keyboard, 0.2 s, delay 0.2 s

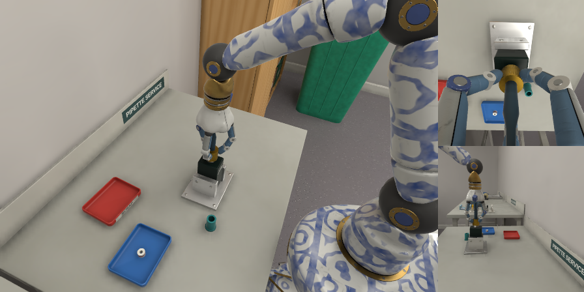R 26 518 529, 0 100 0, 64 0 -77, 27, tips 0 -22 145, 19 11 146, -18 11 146. Base. Camera 1433, 6 69 72, 100 -9 0

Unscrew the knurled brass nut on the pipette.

> f2 s1 q12 z2 thumb 0 -6 2 index 8 4 3 middle -8 3 3
